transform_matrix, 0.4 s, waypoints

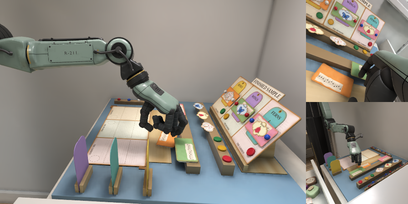R 641 -181 63, 0 0 -100, 78 -63 0, 34, tips 21 20 134, 21 93 136, 8 52 90, -13 48 80. Camera 440 -684 378, 30 88 -37, 95 -31 4
matrix: 0.627 0.779 0.001 0.641 0.779 -0.627 -0.002 -0.181 -0.001 0.003 -1.000 0.063; gripper: 0.034; thumb: 0.021 0.020 0.134; index: 0.021 0.093 0.136; middle: 0.008 0.052 0.090; ring: -0.013 0.048 0.080

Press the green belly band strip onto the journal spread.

matrix: 0.480 0.877 0.001 0.657 0.877 -0.480 0.000 -0.232 0.000 0.001 -1.000 0.079; thumb: 0.020 0.019 0.134
